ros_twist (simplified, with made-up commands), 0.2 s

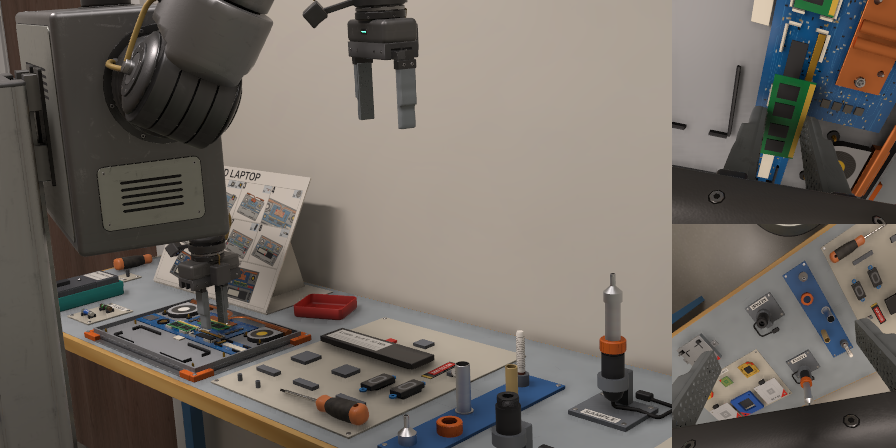R 369 -113 1291, 0 0 -100, 0 100 0, 110. L 279 504 856, 0 -1 -100, 94 35 0, 29. Base. Camera -189 -1300 1457, 37 90 -23, 92 -39 -6

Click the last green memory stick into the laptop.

right_twist: {linear: {x: 0.000, y: 0.000, z: 0.000}, angular: {x: 0.00, y: 0.00, z: 0.00}}
right_gripper: {position: 0.110}
left_twist: {linear: {x: -0.026, y: 0.094, z: -0.054}, angular: {x: 0.01, y: 0.01, z: -0.03}}
left_gripper: {position: 0.000}
cmd_vel: {linear: {x: 0.000, y: 0.000}, angular: {z: 0.00}}
